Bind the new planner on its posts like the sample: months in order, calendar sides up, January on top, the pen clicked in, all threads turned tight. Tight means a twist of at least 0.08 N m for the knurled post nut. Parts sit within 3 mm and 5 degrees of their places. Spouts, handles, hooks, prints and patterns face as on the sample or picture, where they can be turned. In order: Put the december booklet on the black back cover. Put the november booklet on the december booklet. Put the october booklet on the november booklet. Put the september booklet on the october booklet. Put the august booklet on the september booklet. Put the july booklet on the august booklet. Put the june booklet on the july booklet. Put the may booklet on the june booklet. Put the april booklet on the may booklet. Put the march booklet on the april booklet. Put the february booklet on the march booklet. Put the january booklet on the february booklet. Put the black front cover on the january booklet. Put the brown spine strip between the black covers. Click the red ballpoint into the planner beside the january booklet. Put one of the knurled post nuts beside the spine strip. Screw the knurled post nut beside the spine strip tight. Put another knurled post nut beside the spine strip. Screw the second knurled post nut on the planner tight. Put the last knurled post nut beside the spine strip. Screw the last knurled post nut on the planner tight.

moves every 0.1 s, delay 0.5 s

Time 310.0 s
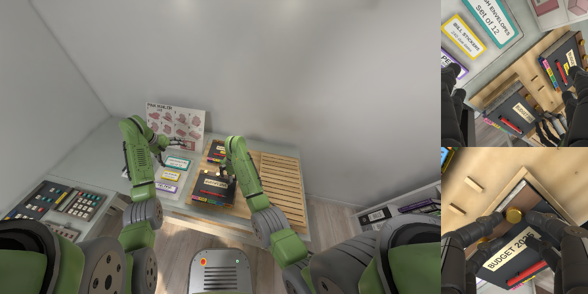C550 R509677345493599492568499427027t518479647i518522647m482521646r482479646e538625277 L437649365528593525571463560126t518574647i518426647m482426647r482574647e439623282

R507502502500446500500t500506500i500495500m500495500r500504500
R506503502500457500500t500506500i500495500
R504501501500474500500t500504500i500495500m500495500r500504500
Rt500501499i500496500m500496500r500504500
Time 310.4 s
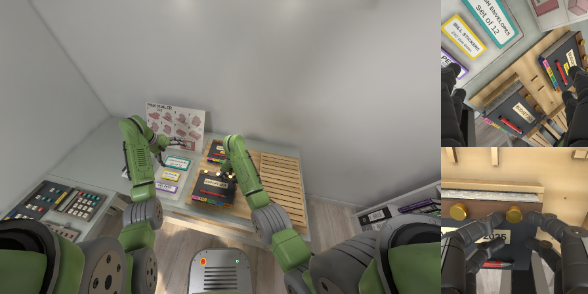C550 R512677343499599489600500495027t518479647i518522647m482521646r482479646e537621277 L437649365528593525571463560126t518574647i518426647m482426647r482574647e439623282

Rt500504498i500497498m500498499r500502499
Rt500507497i500492497m500494498r500506498
R500499499500503500500t500511496i500487495m500490496r500510496
R499499498500517500500i500487495m500490496r500510496
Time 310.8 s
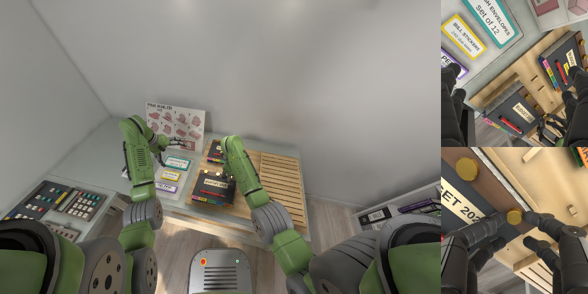C550 R516678345508599491572500570018t518483647i518517647m482518646r482482646e537617277 L437649365528593525571463560126t518574647i518426647m482426647r482574647e439623282

R497499496501534500500t500511496i500487495
R495499496501548500500r500503499
R493499497500556500500
R492499499500560500500
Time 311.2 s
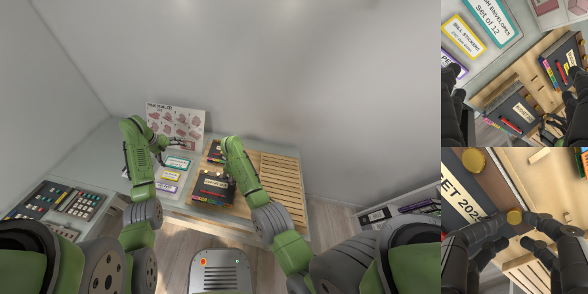C550 R516678345508599492569500572016t518484647i518516646m482513645r482486645e537617277 L437649365528593525571463560126t518574647i518426647m482426647r482574647e439623282

R492499500500561500500
R493499502501561500500
R494499503501561500500
R495499505500561500500
